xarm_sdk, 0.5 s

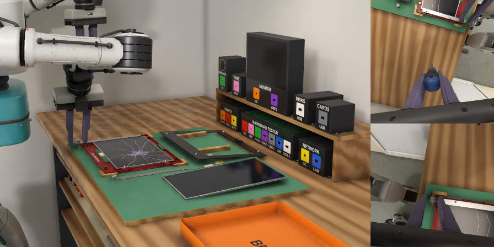R 268 130 39, -4 37 -93, 100 10 0, 30. L 340 357 224, 0 0 -100, -88 -47 0, 31. Base. Camera 112 -1463 489, 28 93 -25, 96 -29 -2
right.set_servo_cartesian([267.7, 129.7, 39.4, -179.9, -22.1, 95.5])
right.set_gripper_position(197)
left.set_servo_cartesian([339.6, 356.6, 223.7, 179.8, 0.0, -61.7])
left.set_gripper_position(206)
base.move(0.0, 0.0, 0.0)

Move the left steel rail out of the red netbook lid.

right.set_servo_cartesian([267.7, 129.7, 45.3, -179.9, -22.1, 95.5])
right.set_gripper_position(0)
left.set_servo_cartesian([339.5, 356.6, 224.0, 179.8, 0.0, -61.7])
left.set_gripper_position(3)
base.move(0.1, 0.0, 0.0)
